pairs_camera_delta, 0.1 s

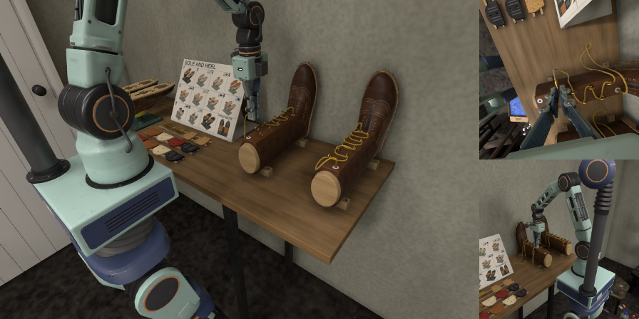R 45 -149 862, 8 83 55, 66 -46 60, 6. Base. Camera 534, -8 -84 -54

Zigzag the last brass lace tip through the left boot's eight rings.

position x=+22 y=+13 z=-15 rotation rx=-0.2 ry=+0.3 rz=-0.4 grip=-6 | base forward=+0 left=+0 turn_left=+0.0
